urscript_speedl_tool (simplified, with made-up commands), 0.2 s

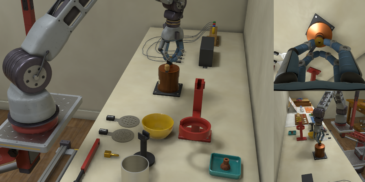R 150 632 1499, -1 100 0, 94 1 35, 18, tips 18 -17 146, 18 17 146, -18 5 142, -18 -5 142. Camera 1619, 0 47 88, 100 0 0

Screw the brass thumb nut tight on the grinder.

speedl(in_tool([0.006, -0.040, 0.001, 0.00, 0.01, 2.14]), a=5)
rq_move(248)
set_thumb([0.000, 0.000, 0.000])
set_index([0.000, 0.000, 0.000])
set_middle([0.000, 0.000, 0.000])
set_ring([0.000, 0.000, 0.000])
